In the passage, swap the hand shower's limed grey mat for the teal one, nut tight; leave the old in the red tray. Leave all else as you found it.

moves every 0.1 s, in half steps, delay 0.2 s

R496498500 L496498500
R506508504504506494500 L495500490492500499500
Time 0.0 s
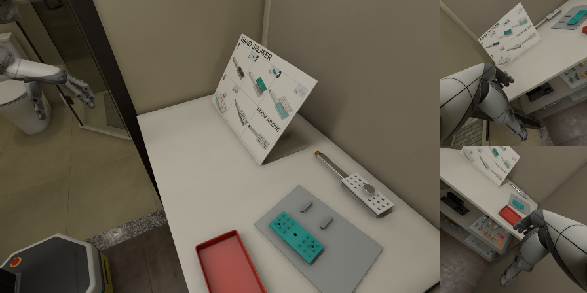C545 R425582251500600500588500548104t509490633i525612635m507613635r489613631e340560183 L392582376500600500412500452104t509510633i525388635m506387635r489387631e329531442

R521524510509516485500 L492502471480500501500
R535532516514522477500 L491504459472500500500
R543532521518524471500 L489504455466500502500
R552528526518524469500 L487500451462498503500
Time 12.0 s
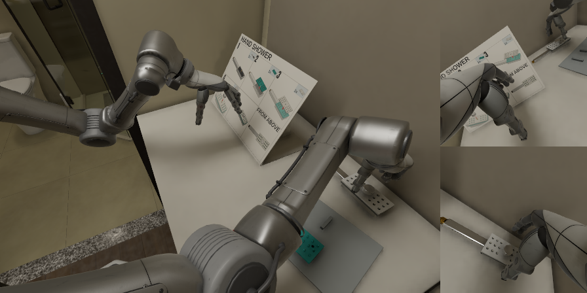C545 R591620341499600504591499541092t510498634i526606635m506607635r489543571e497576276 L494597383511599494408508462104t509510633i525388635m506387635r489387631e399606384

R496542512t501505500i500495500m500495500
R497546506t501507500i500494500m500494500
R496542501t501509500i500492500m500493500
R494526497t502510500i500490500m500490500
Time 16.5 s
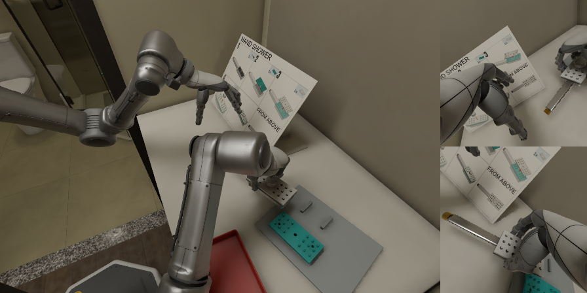C545 R520620346495600504571500570052t513517634i526585635m507585635r489547560e470613259 L494597383511599494408508462104t509510633i525388635m506387635r489387631e399606384

R468496536500486500500t503536490m498481495
R481494519500492500500t503536490
Rt503537490
Rt503537490m500482495
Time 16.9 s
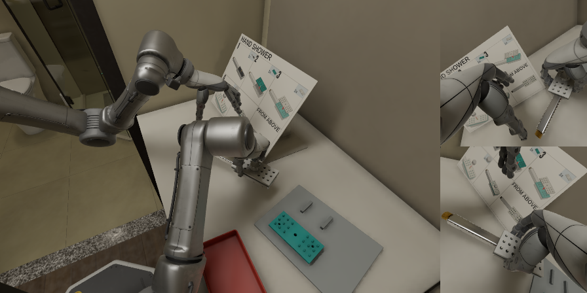C545 R512620357495600504562500579052t513517634i525585635m506585635r489547560e470612264 L494597383511599494408508462104t509510633i525388635m506387635r489387631e399606384

Rt503537490
Rt503537489
Rt503537489
Rt503537490
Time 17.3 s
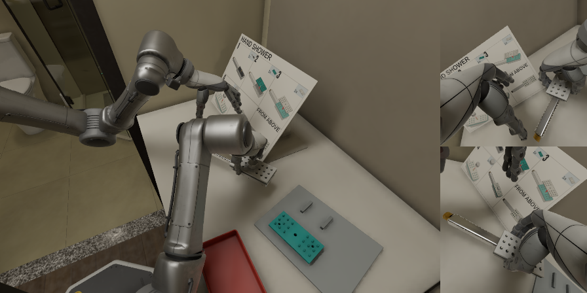C545 R512620357495600504561500579052t513517634i525585635m507585635r489547560e470612264 L494597383511599494408508462104t509510633i525388635m506387635r489387631e399606384

R502496498t503536490
Rt503536490
R500496500t503537490i499481497
Rt503537490
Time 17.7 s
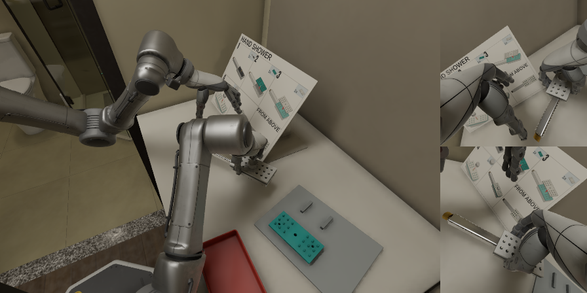C545 R512620357495600504561500579052t513517634i525585635m507585635r489547560e470611264 L494597383511599494408508462104t509510633i525388635m506387635r489387631e399606384

Rt503537490
Rt503536490
Rt503537490
Rt503537490
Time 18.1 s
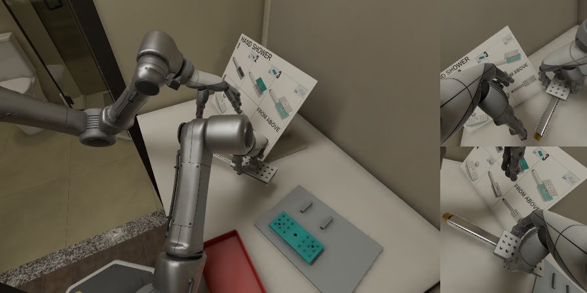C545 R512620357495600504561500579052t513517634i526585636m507585635r489547560e470611264 L494597383511599494408508462104t509510633i525388635m506387635r489387631e399606384

Rt503537490 B493506499
Rt503537490 B483516498
Rt503536490 B473526496
Rt503537490 B465533495
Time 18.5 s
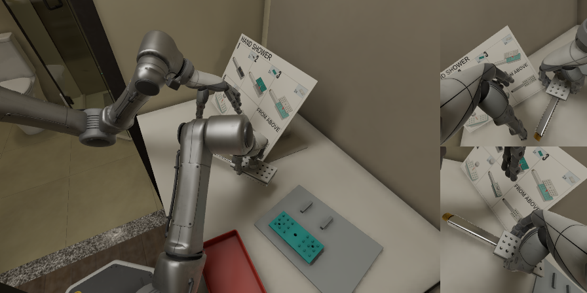C545 R511621357494600504561500579052t513517634i526585636m507585635r489547560e465612264 L493597383510599494408507463104t509510633i525388635m506387635r489387631e395606385

Rt503537490 B459537495
Rt503537490 B458538495
Rt503537490 B462536495
Rt503537490 B468530496
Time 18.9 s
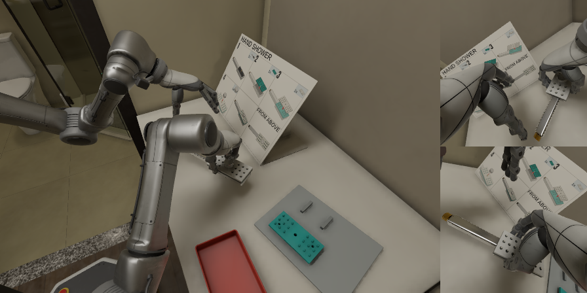C545 R486620359495600504563500578052t513517634i526585636m507585635r489547560e443612267 L468596385511599494407508464104t509510633i525388635m506387635r489387631e374606388

Rt503537490 B477522497
Rt503537490 B488512498
Rt503537490
Rt503537490
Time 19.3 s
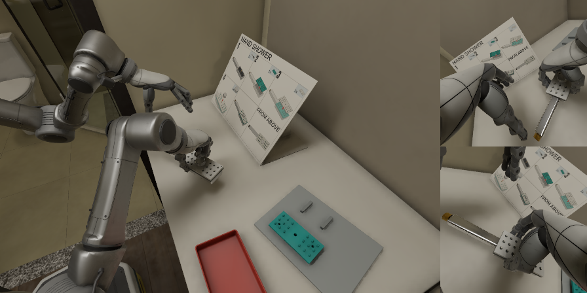C545 R473620361495600504563500577052t513517634i526585636m507585635r489547560e429611269 L455596387511599494407508465104t509510633i525388635m506387635r489387631e361606391

Rt503537490
R494492497t503537490
Rt503537490
Rt503537489
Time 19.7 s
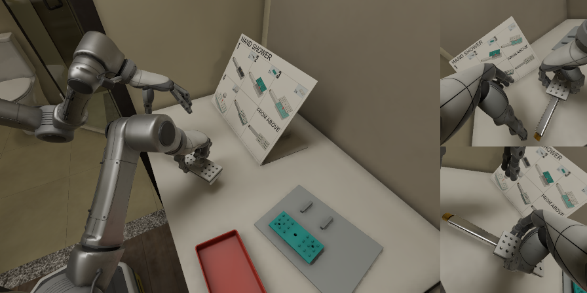C545 R474621361495600504563500577052t513517634i526585636m507585635r489547560e429611268 L456597387511599494407508465104t509510633i525388635m506387635r489387631e361606391

Rt503537489
Rt503537490
Rt503537490
Rt503536490
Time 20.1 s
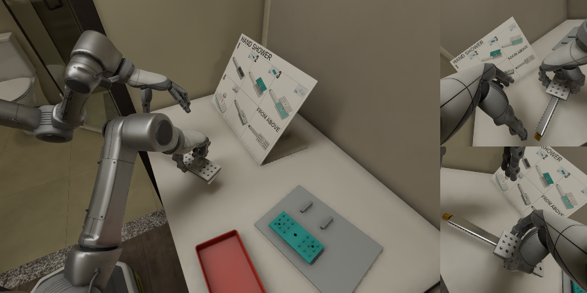C545 R473620361495600504563500577052t513517634i526585636m507585635r489547560e429611268 L456597387511599494407508465104t509510633i525388635m506387635r489387631e361606391

Rt503537489
Rt503537489 E508511
Rt503537490 E526536
Rt503536490 E549567
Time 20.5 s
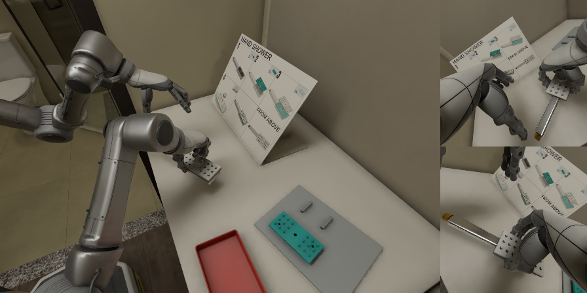C545 R473620361495600504563500577052t513517634i526585636m507585635r489547560e429611268 L456597387511599494407508465104t509510633i525388635m506387635r489387631e361606391

Rt503536490 E565589
Rt503537489 E567591
Rt503537489 E552570
Rt503537490
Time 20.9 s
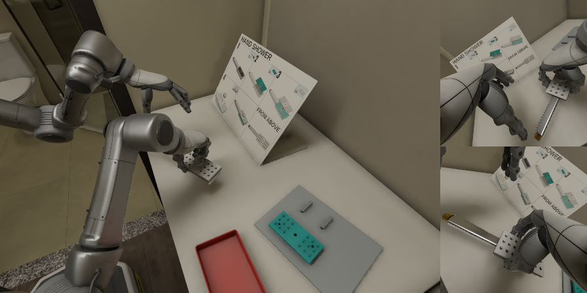C545 R474620361495600504563500577052t513517634i526585636m507585635r489547560e429611268 L456597387511599494407508465104t509510633i525388635m506387635r489387631e361606391

Rt503536490
Rt503536490
Rt503537489
Rt503537489
